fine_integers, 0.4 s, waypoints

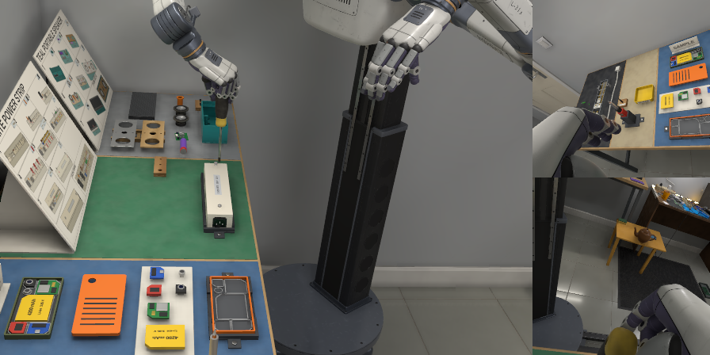R 411 -49 241, -22 -15 -96, -63 77 2, 15, tips 15 26 124, 15 67 125, 6 45 63, -10 43 56, -22 41 51. L 429 455 466, 0 0 -100, -100 0 0, 96, tips 15 12 123, 21 -106 124, 4 -106 125, -13 -107 122, -28 -104 102. Base. Camera 1273 1106 846, -58 -65 -49, -78 62 10
41081,-4948,24103,9736,-27069,1039,1455,1511,2619,12435,1530,6694,12500,635,4453,6309,-1021,4287,5627,-2229,4135,5109,42900,45532,46597,-22203,22220,20,9600,1503,1197,12309,2111,-10565,12424,399,-10618,12530,-1256,-10691,12154,-2815,-10436,10223,0,0,0

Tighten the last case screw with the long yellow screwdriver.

40962,-5302,24146,16511,-23881,2072,143,1663,5125,11639,1882,4381,11699,632,4474,6371,-1034,4233,5693,-2160,4141,5167,42838,45496,46607,-22199,22223,-7,9600,1499,1195,12310,2112,-10563,12425,399,-10616,12531,-1257,-10692,12153,-2817,-10435,10224,50,75,2
